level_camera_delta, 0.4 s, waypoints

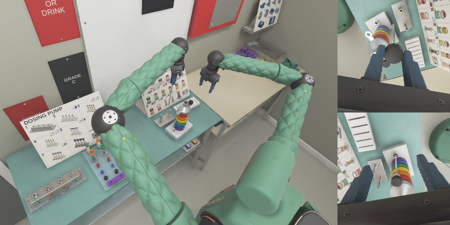R 330 825 955, 0 100 0, 66 0 -75, 70. L 114 737 885, 0 100 0, -11 0 99, 28. Base. Camera 1152, 9 75 66, 99 -12 0

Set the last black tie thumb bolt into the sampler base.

R500500500500500500500 L545470447500485500491
